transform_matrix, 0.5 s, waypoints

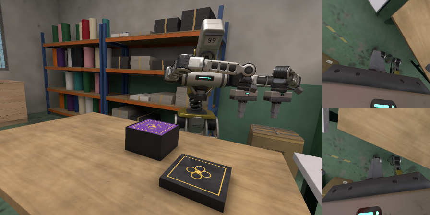R 410 129 938, -1 1 -100, 21 -98 -1, 0. L 378 302 938, -1 1 -100, 21 -98 -1, 0. Base. Camera 1180 -210 1097, -98 -6 -19, -7 100 5
right matrix: 0.978 0.209 -0.005 0.410 0.209 -0.978 0.006 0.129 -0.004 -0.007 -1.000 0.938; gripper: 0.000
left matrix: 0.977 0.212 -0.007 0.378 0.212 -0.977 0.007 0.302 -0.005 -0.008 -1.000 0.938; gripper: 0.000
base: 0.000 0.000 0.000

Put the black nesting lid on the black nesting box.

right matrix: 0.978 0.209 -0.006 0.410 0.209 -0.978 0.006 0.128 -0.005 -0.007 -1.000 0.938
left matrix: 0.977 0.212 -0.007 0.378 0.213 -0.977 0.008 0.301 -0.005 -0.009 -1.000 0.938
base: 0.138 -0.020 -0.282
